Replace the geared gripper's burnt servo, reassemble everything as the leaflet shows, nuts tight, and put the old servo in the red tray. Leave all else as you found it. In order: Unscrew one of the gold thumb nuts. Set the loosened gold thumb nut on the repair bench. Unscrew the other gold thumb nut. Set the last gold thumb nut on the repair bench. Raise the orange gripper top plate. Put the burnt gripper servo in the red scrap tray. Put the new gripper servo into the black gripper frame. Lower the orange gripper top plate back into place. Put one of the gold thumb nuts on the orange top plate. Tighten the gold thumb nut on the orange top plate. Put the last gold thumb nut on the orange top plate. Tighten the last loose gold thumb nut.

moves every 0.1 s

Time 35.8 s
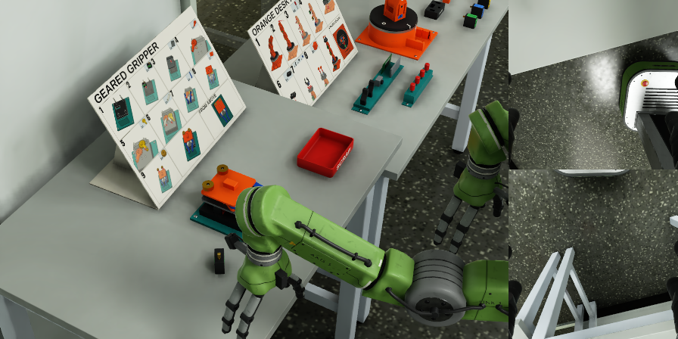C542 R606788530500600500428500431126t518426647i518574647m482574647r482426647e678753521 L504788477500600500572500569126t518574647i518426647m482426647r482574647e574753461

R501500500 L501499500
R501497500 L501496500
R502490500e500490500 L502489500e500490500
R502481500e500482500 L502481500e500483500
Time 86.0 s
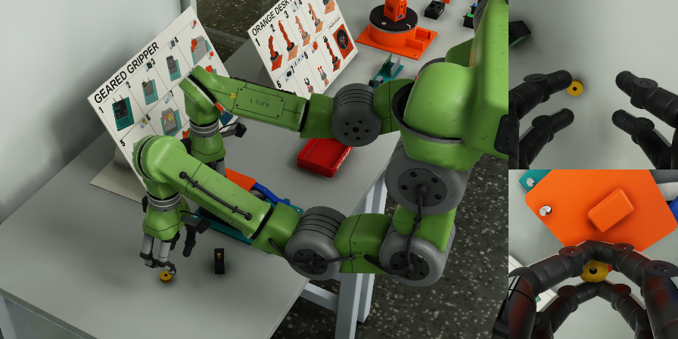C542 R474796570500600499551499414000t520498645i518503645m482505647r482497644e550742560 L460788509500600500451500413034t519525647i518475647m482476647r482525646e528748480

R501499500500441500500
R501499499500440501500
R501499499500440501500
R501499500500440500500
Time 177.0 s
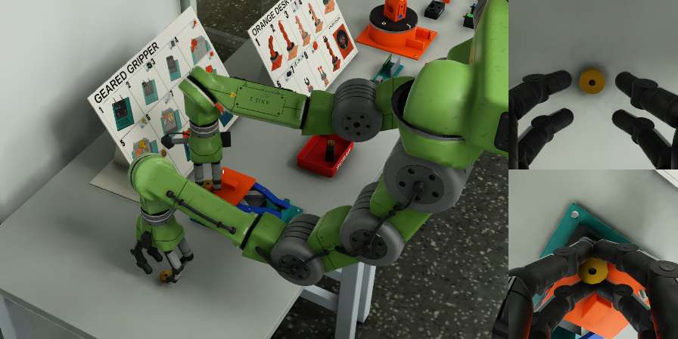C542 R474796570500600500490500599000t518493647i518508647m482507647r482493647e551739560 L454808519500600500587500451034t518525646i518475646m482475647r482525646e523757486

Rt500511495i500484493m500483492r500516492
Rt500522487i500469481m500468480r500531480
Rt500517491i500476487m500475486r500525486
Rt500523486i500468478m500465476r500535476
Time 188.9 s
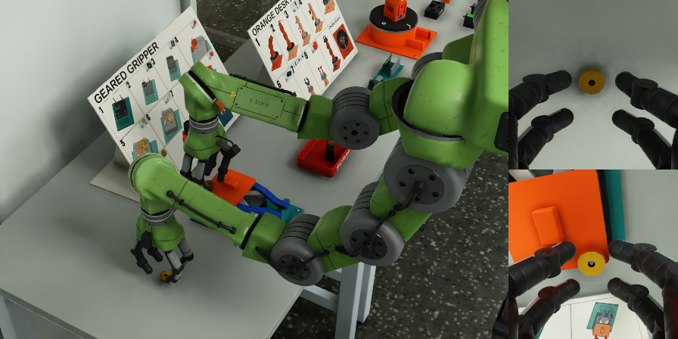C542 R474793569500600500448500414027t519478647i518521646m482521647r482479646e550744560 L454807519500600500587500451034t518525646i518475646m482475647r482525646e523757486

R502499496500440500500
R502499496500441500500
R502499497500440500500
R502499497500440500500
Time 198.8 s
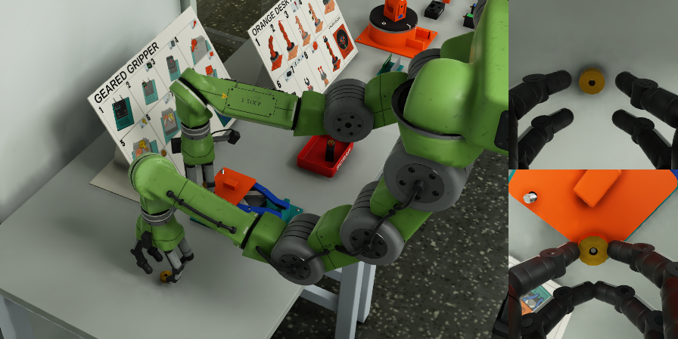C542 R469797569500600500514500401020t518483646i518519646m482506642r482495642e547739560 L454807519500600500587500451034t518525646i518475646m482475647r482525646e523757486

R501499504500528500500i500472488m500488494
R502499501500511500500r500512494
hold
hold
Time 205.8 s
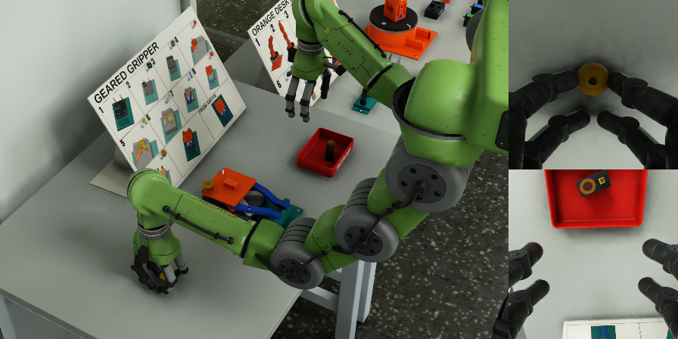C542 R530783624500600500452500412080t518452647i518548647m482548647r482452647e585746576 L452815516500600500587500451020t518517646i518481647m482490645r482511644e522758484

L502497500i500508498r500499500
L503486503t500495498i500509497m500502499r500499500
L505473509
L510468522
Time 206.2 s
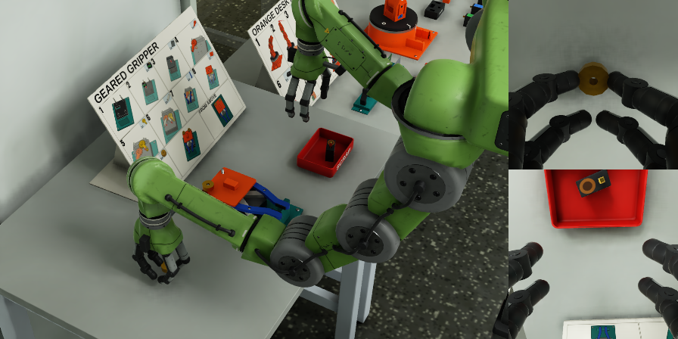C542 R530783624500600500452500412080t518452647i518548647m482548647r482452647e585746576 L453807519500600500587500451020t518518646i518482647m482492644r482510644e522758485

L517469535r500499500
L520470542t500493498i500509497m500501499r500498499
L520471543i500510497m500502499
L520472543
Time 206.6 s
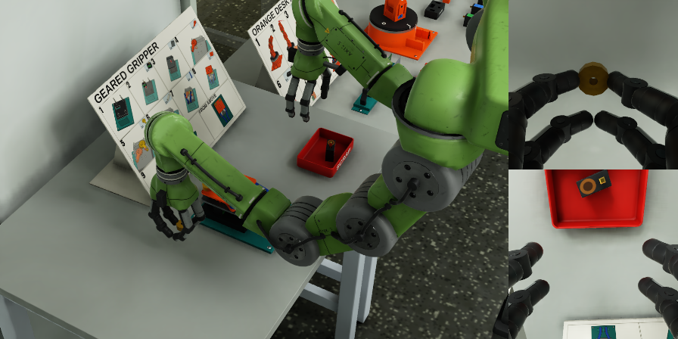C542 R530783624500600500452500412080t518452647i518548647m482548647r482452647e585746576 L461795538499600500587500451019t518517646i518482647m482493643r482509644e522754494

R501499499 L521475543i500509497
L522482545t500494498i500508497m500499500r500501500
L523490547t500495499i500507498m500498501r500502501
L523496548t500496499i500506498m500497502r500503502
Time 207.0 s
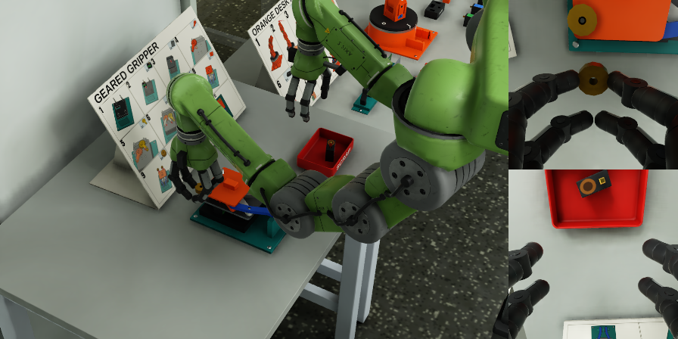C542 R531783624500600500452500412080t518452647i518548647m482548647r482452647e585746575 L470789558500600500587500451020t518518647i518482647m482492644r482510644e523749505

L523499549r500502501
L523500548m500497501r500502501
L522501544t500497499i500505499r500502501
L514503527i500504499m500497501r500503501
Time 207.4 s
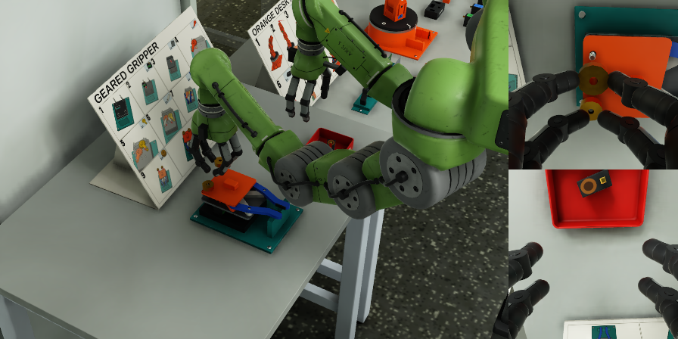C542 R531783624500600500452500412080t518452647i518548647m482548647r482452647e585746575 L479789578500600499587499451020t518518647i518481647m482489645r482512645e525742517

L505506508i500503499
L500508498t500498499m500498501
L500507497r500502500
L500504498
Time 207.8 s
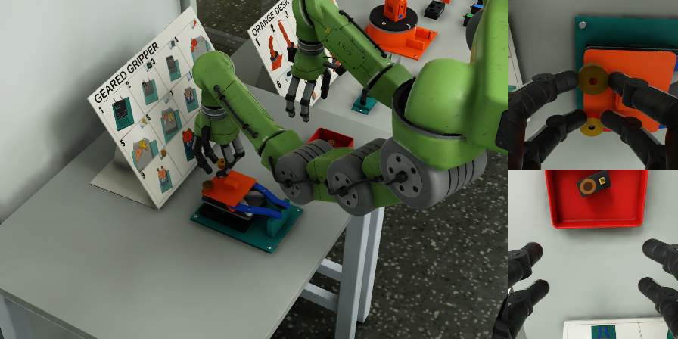C542 R530783624500600500452500412080t518452647i518548647m482548647r482452647e585746575 L479793579500600500587500451021t518518647i518481647m482487646r482515646e525742518

Lt500497499i500505499m500501500r500499500
Lt500493498i500509497m500505498r500495498
Lt500491497i500512496m500508497r500491497
Lt500492497i500511496m500506497r500493497
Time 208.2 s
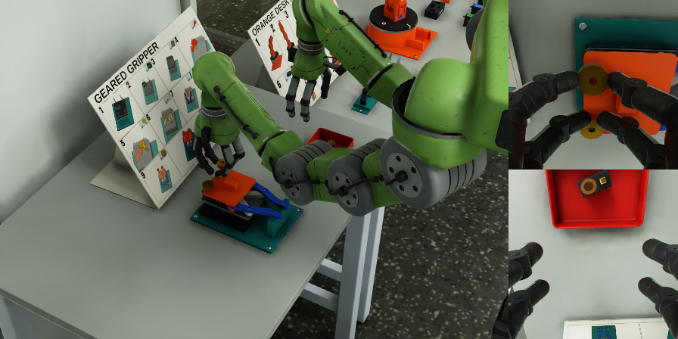C542 R531783624500600500452500412080t518452647i518548647m482548647r482452647e585746576 L479793579500600500587500451019t518517647i518482647m482493644r482509644e525742518

Lt500494498i500509497m500501499r500498500
L500498497t500496499i500507498m500497501r500503501
L500498497t500497499i500506498m500496502r500504502
Li500505498m500496501r500504501
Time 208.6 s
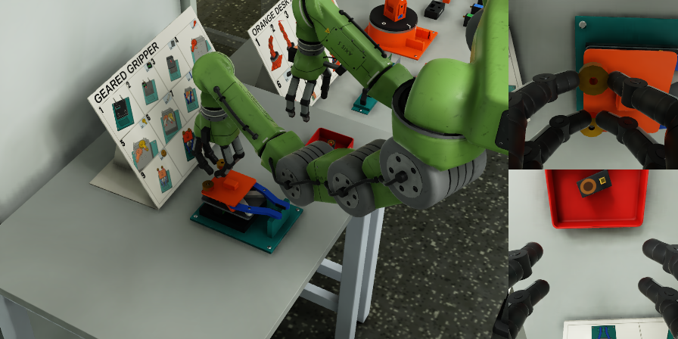C542 R531783624500600500452500412080t518452647i518548647m482548647r482452647e585746575 L479793579500600500587500451020t518518647i518482647m482491645r482511645e525742517

L500499498t500497499i500504499m500496501r500504501
Lt500497499i500503499r500503501
Li500504499
Lt500495498i500508497m500503499r500497499
L501500498t500494498i500509497m500505499r500495499
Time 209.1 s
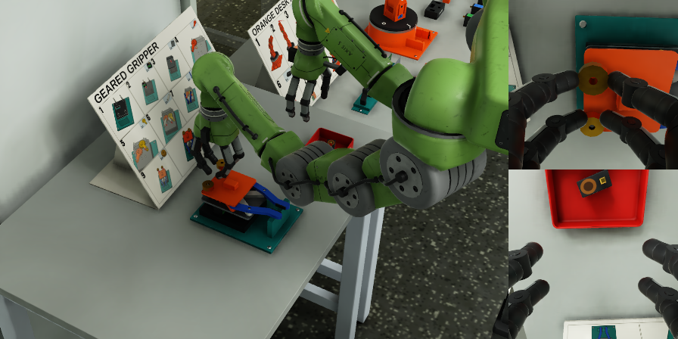C542 R531783624500600500452500412080t518452647i518548647m482548647r482452647e585746576 L479793579500600500587500451020t518518647i518481647m482488645r482514646e525742517

L501502498i500510497r500495498
L501503499t500493498m500503499
L500503499t500495498i500508498m500499500r500501500
L501503498t500496499i500506499m500498501r500503501
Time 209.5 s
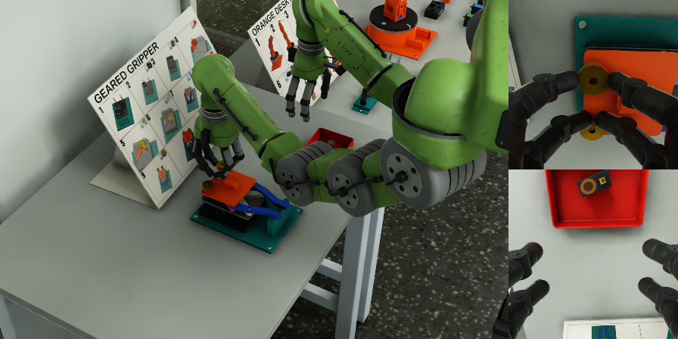C542 R531783624500600500452500412080t518452647i518548647m482548647r482452647e585746575 L479794579500600500587500451020t518517647i518482647m482492644r482509644e525742517

L501503498i500505498m500496501r500504501
Lt500497499i500504498
Lt500497499i500504499m500497501r500503501
hold
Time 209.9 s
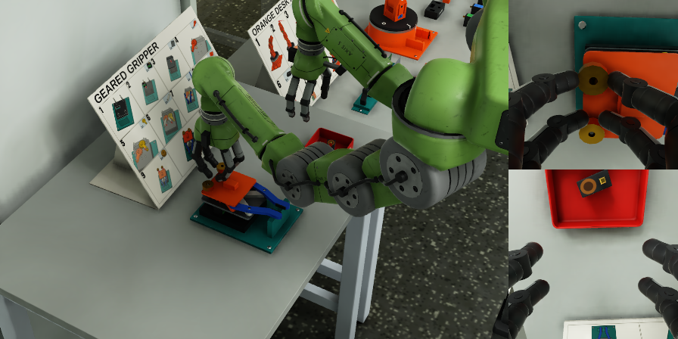C542 R531783624500600500452500412080t518452647i518548647m482548647r482452647e585746575 L479795579500600500587500451020t518518647i518481647m482489645r482513645e525742517

Lt500495499i500507498m500502500r500498500
L500500498t500494498i500509497m500503499r500497499
L500502498t500495498i500507497m500502499r500498499
L499502499500513500500t500496499i500506498m500499500
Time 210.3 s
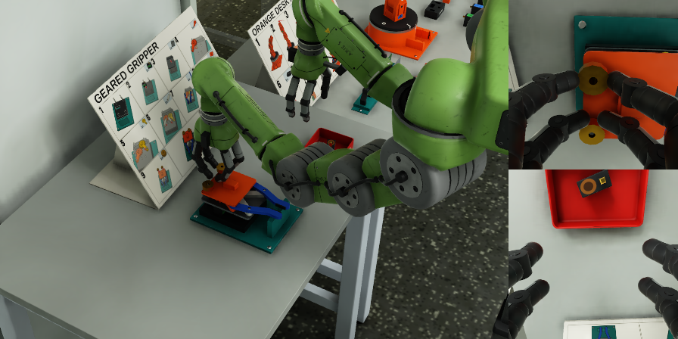C542 R531783624500600500452500412080t518452647i518548647m482548647r482452647e585746575 L479796579500600500587500451020t518517647i518481647m482490645r482511645e525743517

L496500502500535500500t500497499i500505499r500502501
L495499504500551500500i500504499m500497501r500503501
L496500506500555500500t500497499
L497499507500556500500t500498499i500504499
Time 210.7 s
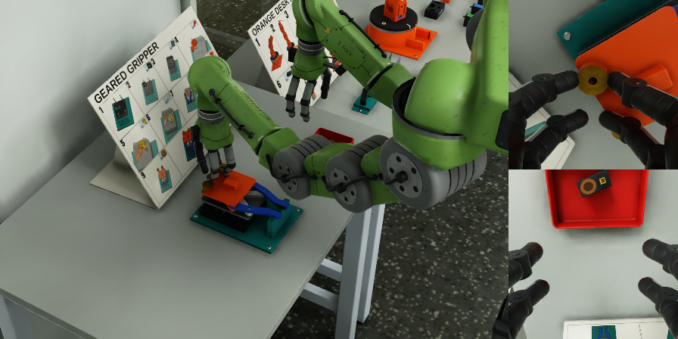C542 R531783624500600500452500412080t518452647i518548647m482548647r482452647e585746575 L477796581500600500539500408020t519518647i518481647m482488645r482514645e524739519

L499499507501556500500i500503499
L501499508501556500500t500497499i500505499m500501500r500499500
L503499507500556501500t500494498i500508498m500504499r500497499
L505499506500556501500t500492498i500511497m500506498r500494498
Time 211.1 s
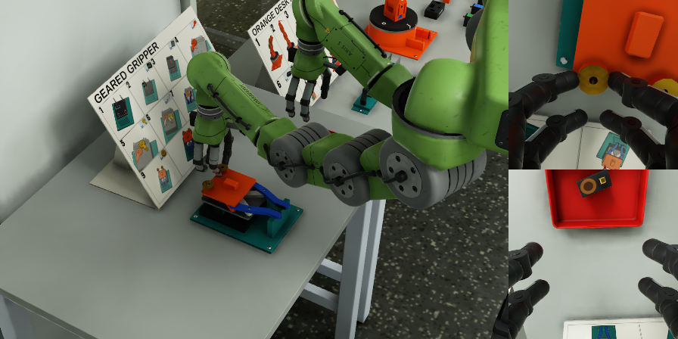C542 R531783624500600500452500412080t518452647i518548647m482548647r482452647e585746575 L477796585500600500457500410020t519518647i518481647m482488646r482513645e523735522

L506499505501556500500
L508499504501555500500t500495498i500508497m500501499r500498499
L509499502500555500500t500496499i500507498m500498501r500502501
L509499501500556500500t500497498i500505498m500496501r500504501
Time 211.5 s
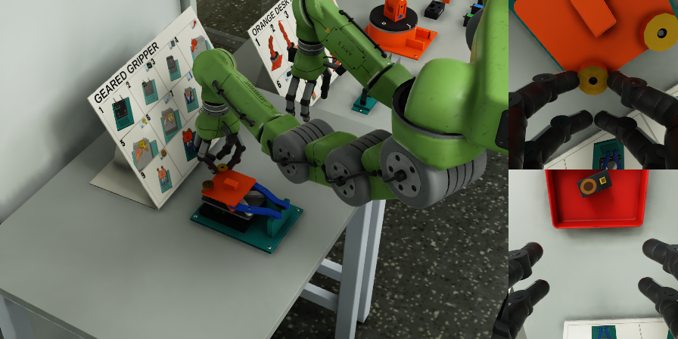C542 R531783624500600500452500412080t518452647i518548647m482548647r482452647e585746575 L480796587500600500404500471020t519517647i518481647m482492644r482509644e524734524

L510500499500556500500t500497499r500504502
L510499496500556500500i500504499m500497501r500503501
L509499495500556500500i501505498m500499500r500501500
L508499493500556500500t499494498i501507498m500502499r500498499
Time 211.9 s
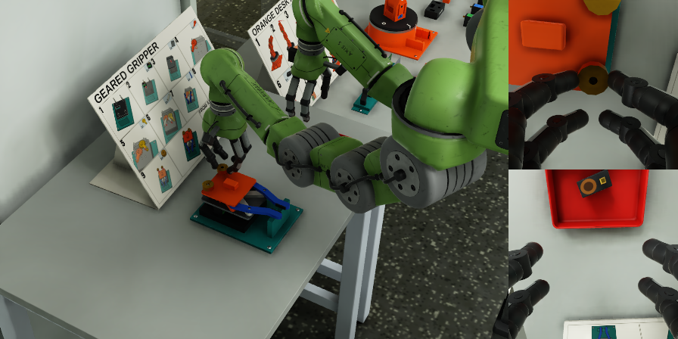C542 R531783624500600500452500412080t518452647i518548647m482548647r482452647e585746575 L484796587500600500415500552020t519518647i518481647m482489645r482513645e527736522

L507499492500556500500t499495498m500502499
L505499491500556500500i501508498e503508493
L504499490500556500500i501508498m500502500r500498500e503508492
L502499491500544500500t500497499i500504499m500501500r500499500e501505495
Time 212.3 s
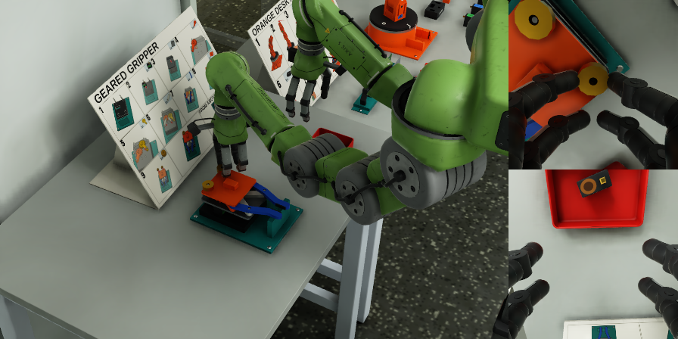C542 R531783624500600500452500412080t518452647i518548647m482548647r482452647e585746576 L486796584500600500482500598020t518518647i518482647m482491644r482511645e529740519

L501500495500522500500t501500500i500499500m500499500r500501500
Lt500501500m500498500r500502500
Lt500502500i500498500m500497500r500503500
Lt500502500i500498500m500496500r500504500
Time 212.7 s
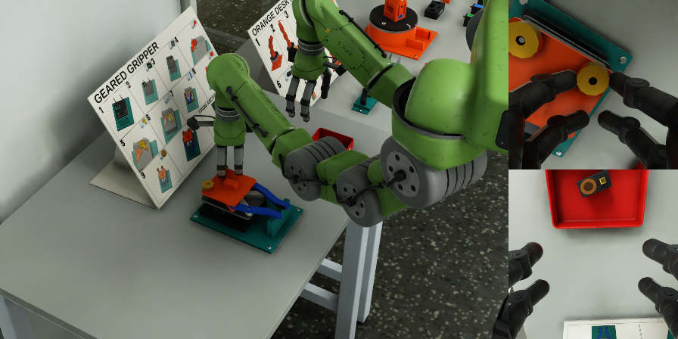C542 R531783624500600500452500412080t518452647i518548647m482548647r482452647e585746576 L486796583500600500501500600024t518519647i518480647m482489644r482513645e529740519

Lt500503500i500497500m500496500r500504500
Lt500504500i500496500m500491501r500508501
Li500498500m500491502r500508502
Lm500492502
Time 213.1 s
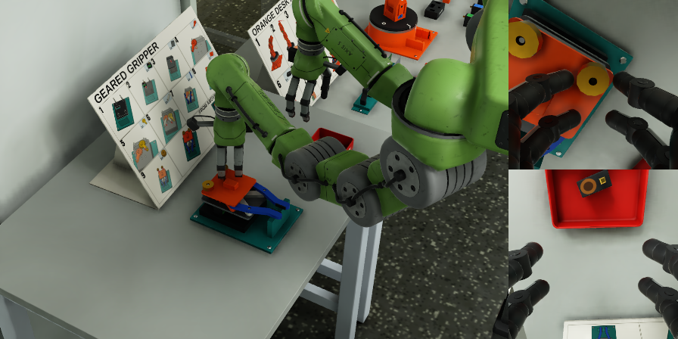C542 R531783624500600500452500412080t518452647i518548647m482548647r482452647e585746576 L486796583500600500501500600031t519523647i518476647m482481646r482520646e529740519

Lm500495501r500504501
L498497498500487500500
L494494498500464500500
L490491499500447500500r500501500
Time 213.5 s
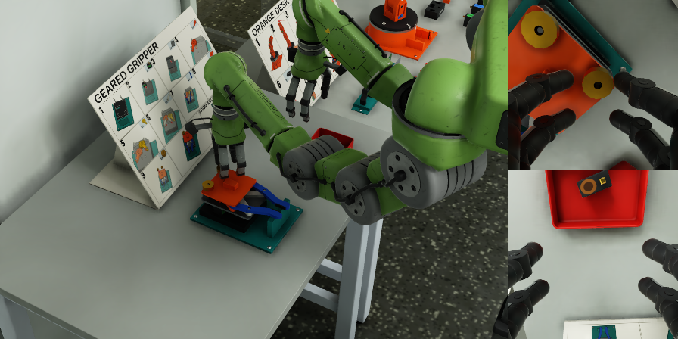C542 R531783624500600500452500412080t518452647i518548647m482548647r482452647e585746575 L484795583500600500466500594031t518524647i518476647m482477646r482523646e528740519

L489491499500441500500
L492493498500441500500t500495500i500506500m500504500r500495500
L497497498500441500500r500495500
L500499498500442500500t500495500i500506500
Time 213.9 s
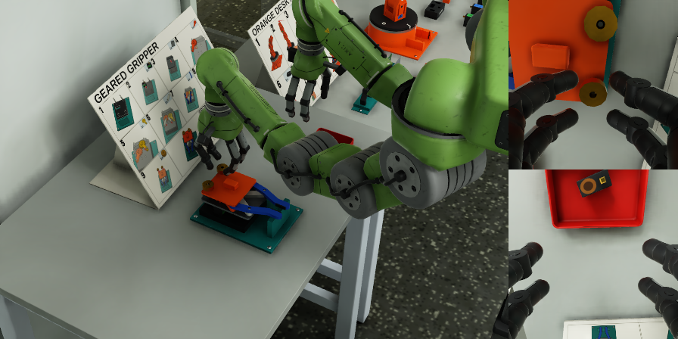C542 R531783624500600500452500412080t518452647i518548647m482548647r482452647e585746575 L481793583500600500406500533022t518519647i518481647m482480646r482519646e526738520

L501500498500442500500t500495500i500506499m500504500r500495500
L501501499500442500500t500495500m500504500r500495500
L500501499500442500500i500503500m500504500
L500501498500442500500t500497499i500504499m500504499r500496499
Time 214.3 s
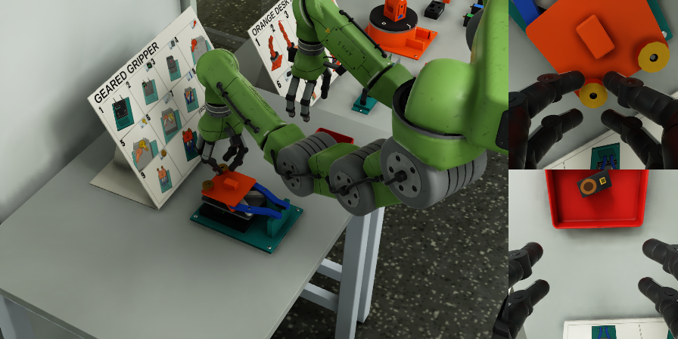C542 R531783624500600500452500412080t518452647i518548647m482548647r482452647e585746575 L481794583500600500414500449013t518514647i518485646m482484646r482515646e526739520

L501500498500442500500t500489495i500517493m500515494r500484493
L501500498500441500500t499500500i500501500m500501500r500499500
L501500499500442501500t500502501i500497501r500503501
L501501498500442500500m500494503
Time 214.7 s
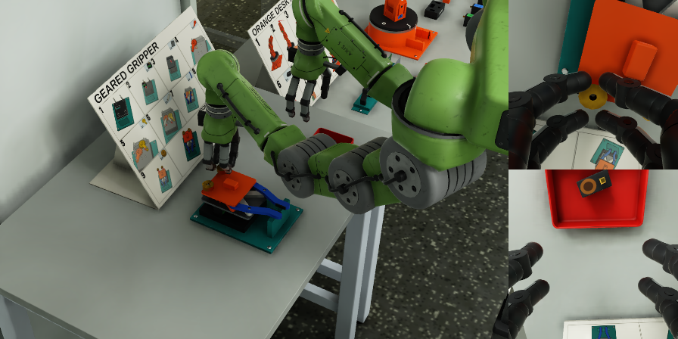C542 R531783624500600500452500412080t518452647i518548647m482548647r482452647e585746575 L481794583500600500483500401007t518513646i518489646m482488645r482511645e526740520

L501501499500442500500r500504502
L500501498500442500500i500498501
L500500498501442500500
L500501498501454500500
